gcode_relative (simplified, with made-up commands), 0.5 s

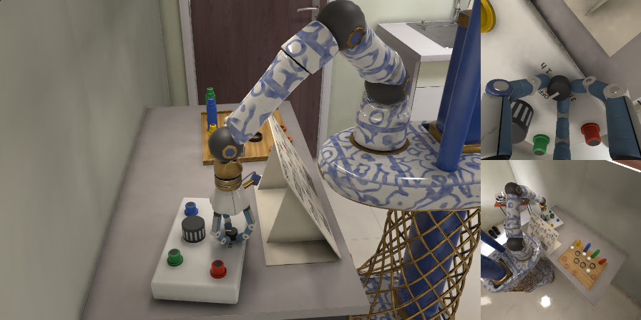R 486 239 868, 0 -3 -100, -23 97 -2, 27, tips 0 -25 144, 14 15 142, -14 12 142. Base. Camera 494 1039 1552, -4 -86 -51, -100 6 -3

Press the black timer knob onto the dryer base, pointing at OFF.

G91 G1 X0.2 Y0.3 Z22.3 A0.0 B0.0 C0.0 S33.3
M100 (thumb) 0.0 -1.5 0.6
M100 (index) 3.8 0.0 2.1
M100 (middle) -4.8 2.0 2.0
